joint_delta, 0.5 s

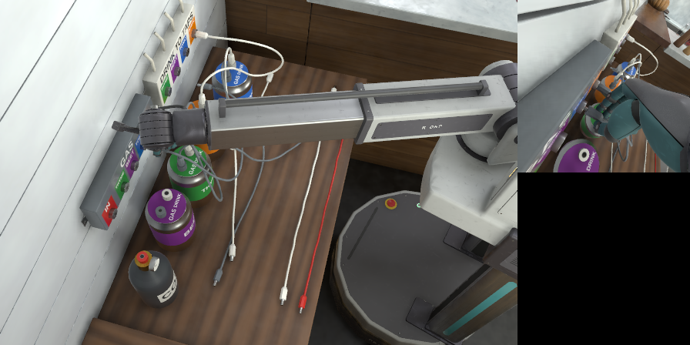R joints -40 95 294 -29 -96 115, 712 444 1062, 14 21 -97, 29 -94 -17, 12, tips 15 32 123, 24 62 123, 7 57 123, -9 31 79, -18 32 70. Torso joints 709. Base. Camera 150 905 2155, 26 -42 -87, -85 -53 0

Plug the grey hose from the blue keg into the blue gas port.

R500500500500500500488t503523490i498490498m498486494r501499496l502500496 B500500500
